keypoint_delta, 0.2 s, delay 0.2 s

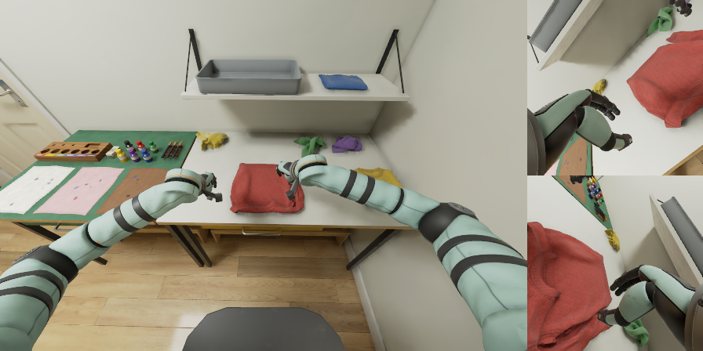R 81 482 441, 11 96 27, -60 -15 79, 37, tips 12 14 104, 18 64 105, 3 64 105. L -179 483 379, 0 99 10, 0 10 -99, 36, tips 13 -15 104, 18 -64 105, 3 -64 105. Base. Head 0 41. Camera 1406, 0 73 69, 100 0 0

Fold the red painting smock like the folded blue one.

R514515502465503430483520442t500500500i500500500m500501500 L500500500t500501500i500500500 E500500
